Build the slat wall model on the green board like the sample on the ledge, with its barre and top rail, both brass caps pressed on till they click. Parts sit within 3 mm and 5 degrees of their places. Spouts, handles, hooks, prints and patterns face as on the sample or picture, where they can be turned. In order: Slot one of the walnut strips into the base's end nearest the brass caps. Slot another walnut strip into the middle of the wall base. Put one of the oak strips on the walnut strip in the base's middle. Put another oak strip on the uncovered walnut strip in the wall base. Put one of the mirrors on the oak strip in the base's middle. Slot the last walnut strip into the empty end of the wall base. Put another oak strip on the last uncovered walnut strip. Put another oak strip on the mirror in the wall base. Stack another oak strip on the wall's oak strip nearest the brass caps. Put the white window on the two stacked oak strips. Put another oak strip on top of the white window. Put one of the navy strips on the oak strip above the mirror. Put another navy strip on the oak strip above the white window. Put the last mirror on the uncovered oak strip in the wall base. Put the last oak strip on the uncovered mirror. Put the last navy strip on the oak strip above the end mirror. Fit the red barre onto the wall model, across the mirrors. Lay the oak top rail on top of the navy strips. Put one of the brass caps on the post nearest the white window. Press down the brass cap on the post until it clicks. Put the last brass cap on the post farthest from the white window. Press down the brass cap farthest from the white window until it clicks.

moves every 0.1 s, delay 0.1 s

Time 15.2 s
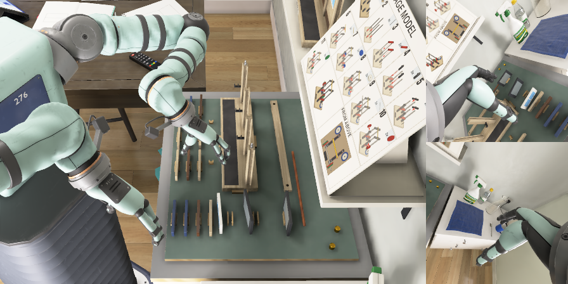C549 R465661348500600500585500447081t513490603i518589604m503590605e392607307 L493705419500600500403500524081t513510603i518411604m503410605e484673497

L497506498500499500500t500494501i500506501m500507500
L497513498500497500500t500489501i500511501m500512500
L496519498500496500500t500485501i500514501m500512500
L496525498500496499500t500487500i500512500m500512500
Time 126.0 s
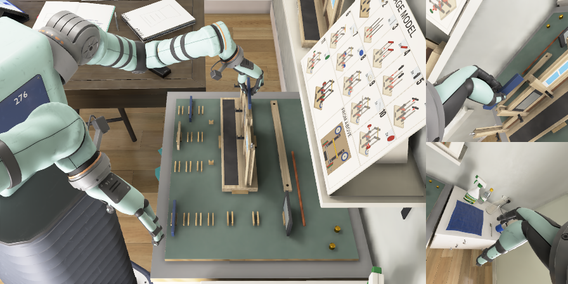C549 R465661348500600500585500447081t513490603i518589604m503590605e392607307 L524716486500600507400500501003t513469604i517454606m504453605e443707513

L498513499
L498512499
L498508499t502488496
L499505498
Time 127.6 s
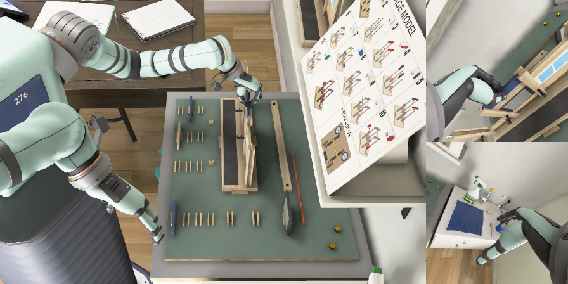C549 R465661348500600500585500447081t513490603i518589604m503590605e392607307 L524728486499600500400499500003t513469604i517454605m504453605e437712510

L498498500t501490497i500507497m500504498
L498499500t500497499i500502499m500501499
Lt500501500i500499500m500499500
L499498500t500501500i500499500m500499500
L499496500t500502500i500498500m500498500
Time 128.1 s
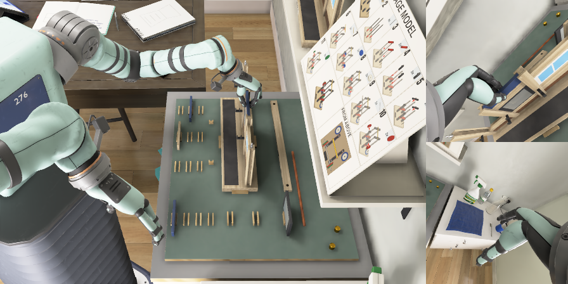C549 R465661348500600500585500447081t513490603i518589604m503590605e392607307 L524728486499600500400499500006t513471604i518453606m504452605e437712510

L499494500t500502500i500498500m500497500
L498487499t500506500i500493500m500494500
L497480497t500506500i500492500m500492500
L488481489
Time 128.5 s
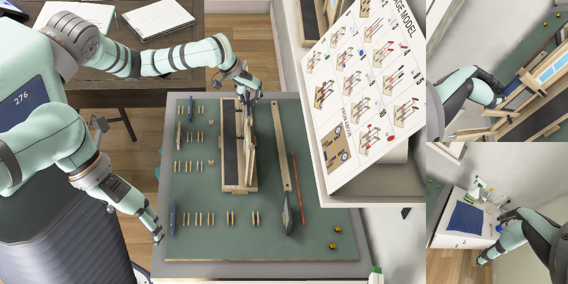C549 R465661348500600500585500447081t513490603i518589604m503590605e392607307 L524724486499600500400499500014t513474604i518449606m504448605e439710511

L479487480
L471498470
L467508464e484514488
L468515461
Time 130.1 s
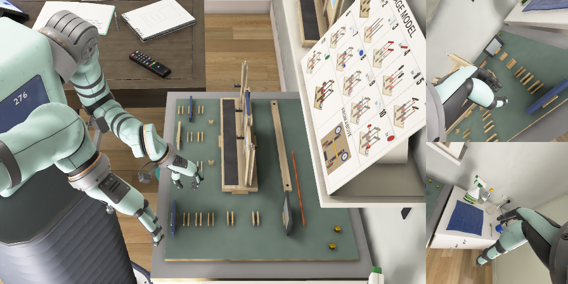C549 R465661348500600500585500447081t513490603i518589604m503590605e392607307 L479751427500600501400500499022t513478604i518444606m503443605e414727486

L481521474e501502491
L489513485e507501498
L496505495e508500502
Le505499502
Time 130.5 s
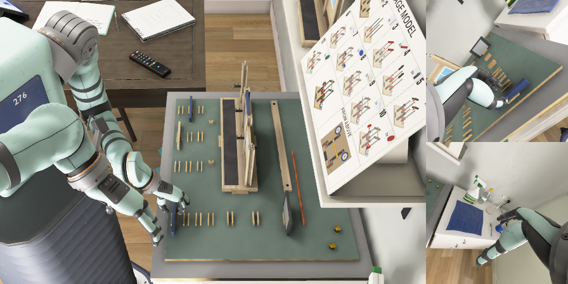C549 R465661347500600500585500447081t513490603i518589604m503590605e392607307 L471760415500600500400500499022t513478604i518444606m503443605e415728481

L499499501
hold
hold
L499506500t500497500i500504500m500503500
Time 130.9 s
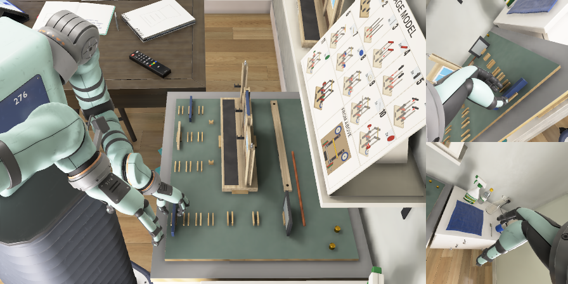C549 R465661348500600500585500447081t513490603i518589604m503590605e392607307 L471761415500600500400500499022t513478604i518444606m503443605e415728482

L500512500t500495500i500506500m500505500
L500512500i500506500
L499509500t500496500i500506500m500505500
Lt500496500i500506500m500505500
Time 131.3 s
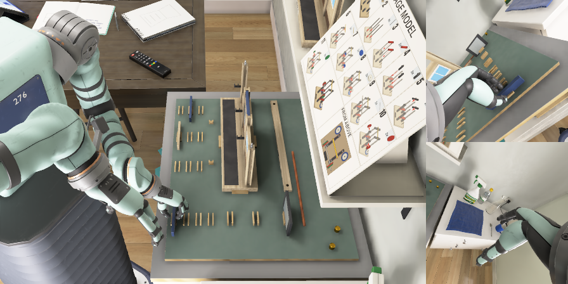C549 R465661347500600500585500447081t513490603i518589604m503590605e392607307 L471766415500600500400500499013t513474604i518449606m503448605e416728483

L499500501t500496500i500506500m500505500
Lt500496500i500507499m500505500
Lt500499500i500502499m500505500
Lt500497499i500505498m500501499
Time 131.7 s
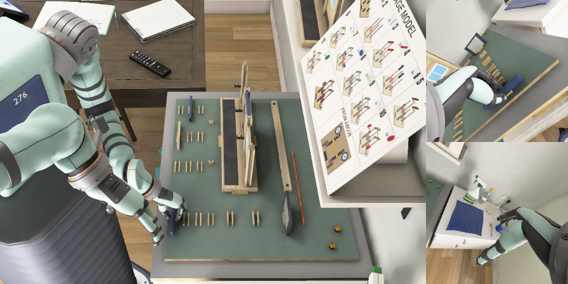C549 R465661347500600500585500447081t513490603i518589604m503590605e392607307 L471766415500600500400500499006t513471605i518453606m503453606e416728483

L499498500t501492497i499507497m501502498
L499491500t501486495i499510496m501503497
L500483502t501486495i499511496m501504498
L507476508e503500501
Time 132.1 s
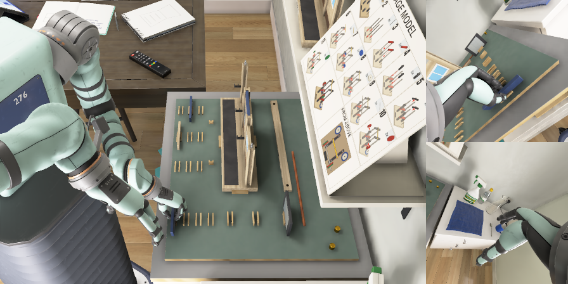C549 R465661347500600500585500447081t513490603i518589604m503590605e392607307 L471764415500600500400500499004t513470604i518454606m504453605e415728482

L517472515501500499500
L524469522
L528468526502500500500
L530468527e517499502
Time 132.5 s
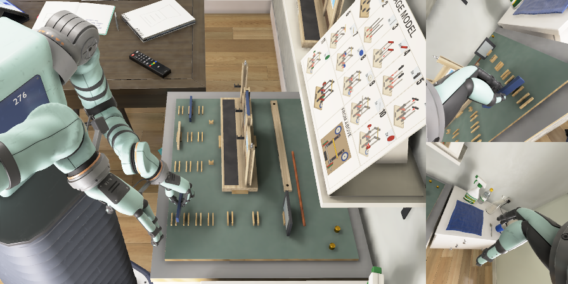C549 R465661347500600500585500447081t513490603i518589604m503590605e392607307 L477754421500600500400500500003t512469604i518455606m504453605e417728484

L531468527502500500500
L530469528
L530468528502500499500
L530468527e525497499
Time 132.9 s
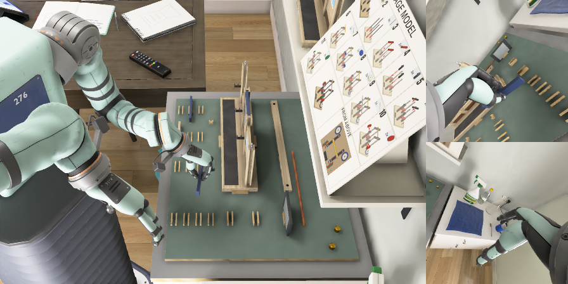C549 R465661348500600500585500447081t513490603i518589604m503590605e392607307 L493738434499600503400499500003t512469604i518455606m504453605e427727483

L530468527502500500500e528495498
L530469528t503487496m500505498e529494497
L530469527502500499500
L531469527502500499500
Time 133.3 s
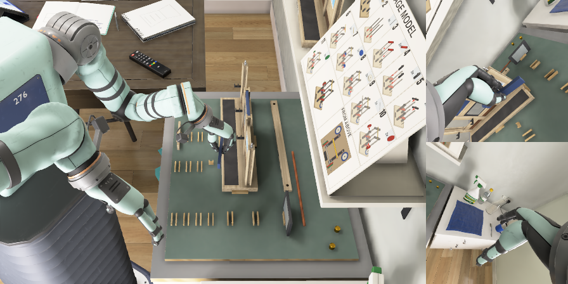C549 R465661348500600500585500447081t513490603i518589604m503590605e392607307 L507725446499600505400499500003t513469604i518455606m504453605e440724482

L531472526
L529481521
L525490516
L515496509501500499500
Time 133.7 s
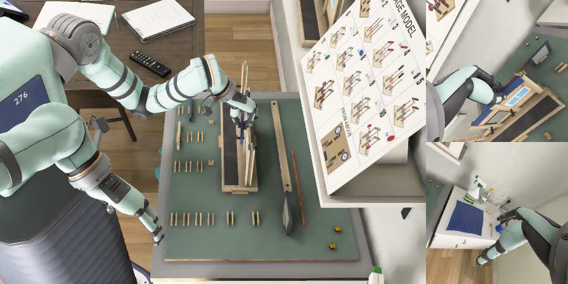C549 R465661348500600500585500447081t513490603i518589604m503590605e392607307 L521716456499600506400499500003t513469604i518455606m504453605e451720483

L505499503
hold
hold
hold
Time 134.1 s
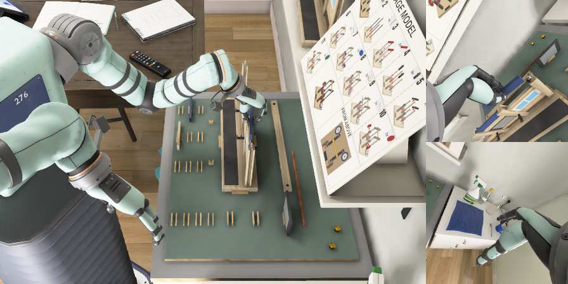C549 R465661348500600500585500447081t513490603i518589604m503590605e392607307 L524716458500600507400500500003t513469604i518455606m504453605e452719484

hold
L500506499498496502500
L500512499497494503500
L499511498498496502500
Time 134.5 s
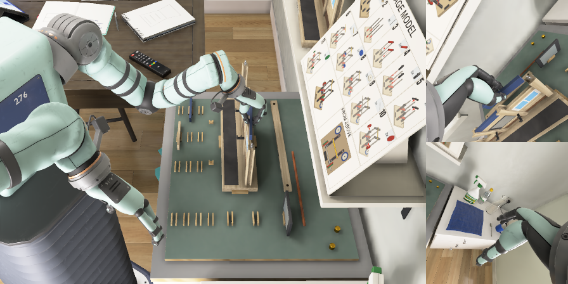C549 R465661348500600500585500447081t513490603i518589604m503590605e392607307 L524718458498600505400498497003t513469604i518455606m504453605e451720483

L498508498
L498506499
L499504499
L499504499498500500500
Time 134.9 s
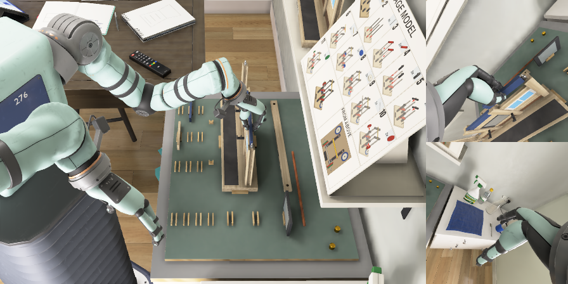C549 R465661348500600500585500447081t513490603i518589604m503590605e392607307 L524722457497600504400497495003t513469604i518455606m504453605e450720483

L499505500497500500500
L499506501496500500500
L498506502495500500500
L498505501e495500507
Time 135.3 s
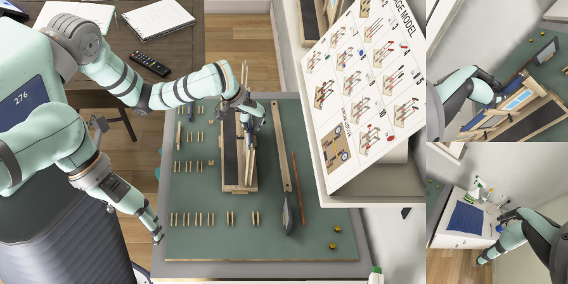C549 R465661348500600500585500447081t513490603i518589604m503590605e392607307 L524725457496600499400496495003t513469604i518455606m504453605e447721485

L499503500
L499502500
L498502500
Lt503487495
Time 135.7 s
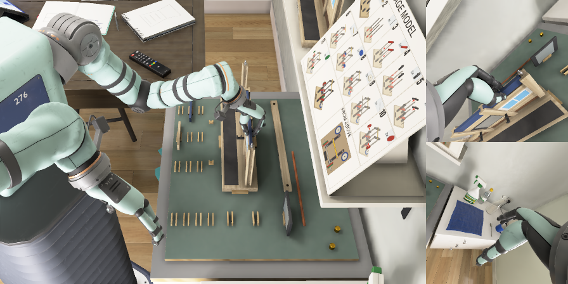C549 R465661348500600500585500447081t513490603i518589604m503590605e392607307 L524727457496600497400496495003t513469604i518455606m504453605e446721487

hold
hold
L499499500t501493498i499505498m500502499
Lt499500500i500501500m500501500
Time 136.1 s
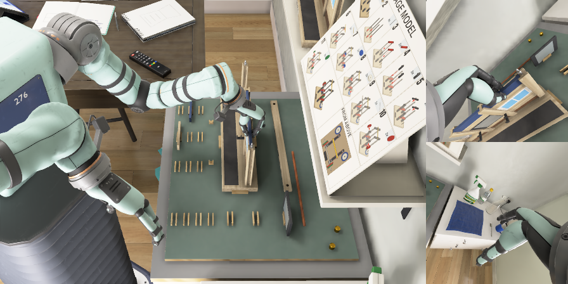C549 R465661348500600500585500447081t513490603i518589604m503590605e392607307 L524728457496600497400496495003t514469604i518455606m504453605e446721487

Lt500501500i500499500m500499500
Lt500502500i500498500m500498500
L499497500t500502500i500498500m500497500
L499494500t500502500i500497500m500497500
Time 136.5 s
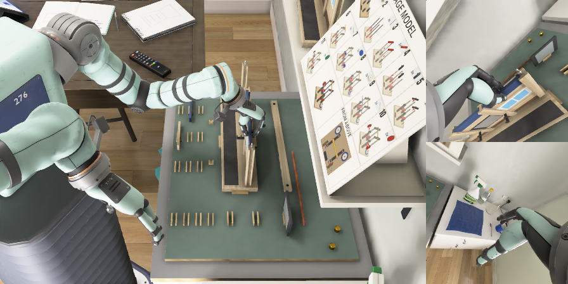C549 R465661348500600500585500447081t513490603i518589604m503590605e392607307 L524728457496600497400496495007t513472605i518453606m504452605e446721487

L499486500t500507500i500490500m500492500
L500481498t500505500i500491499
L508483491t500504500i499494499
L518489483500501499500
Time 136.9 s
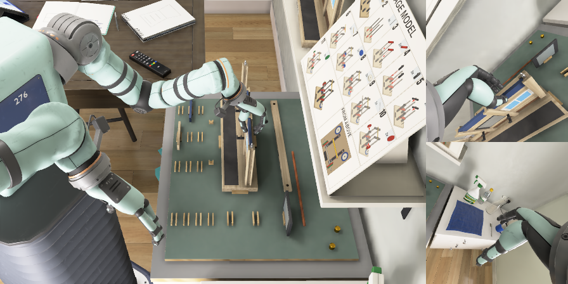C549 R465661348500600500585500447081t513490603i518589604m503590605e392607307 L525722457496600497400496495020t513477605i518444606m504444605e451720484

L526500475
L529509469501501499500
L525517466501502498500
L519523464501502498500
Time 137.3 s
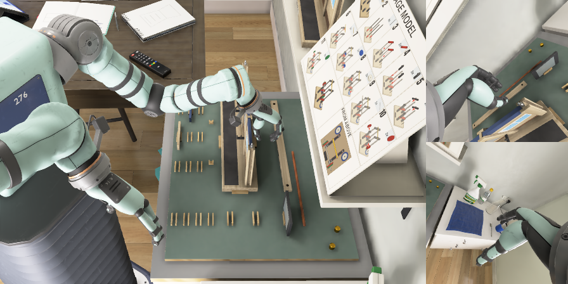C549 R465661348500600500585500447081t513490603i518589604m503590605e392607307 L536724445497600498400497497022t513478605i518444605m504443605e460716477

L515526463501502498500
L514527463
L514529463500502498500
L513529464500502498500
